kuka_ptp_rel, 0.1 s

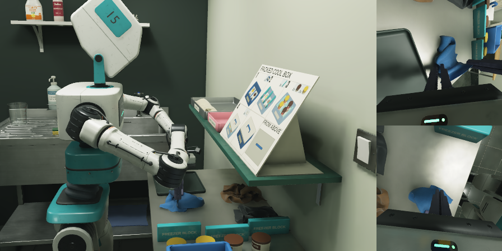R joints 66 26 -79 114 -110 99 -12, 359 -63 73, 0 0 -100, -99 -11 0, 2. L joints 71 51 -102 109 -77 36 -142, 380 57 27, -3 -67 -74, -4 -74 67, 10. Torso joints 402. Base. Camera 259 -1348 673, 10 97 -24, 99 -10 1

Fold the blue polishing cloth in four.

R: PTP_REL {A1 1.18, A2 -0.59, A3 0.51, A4 -1.30, A5 1.12, A6 0.38, A7 -3.18}
R: GRIP(0.0)
L: GRIP(5.0)
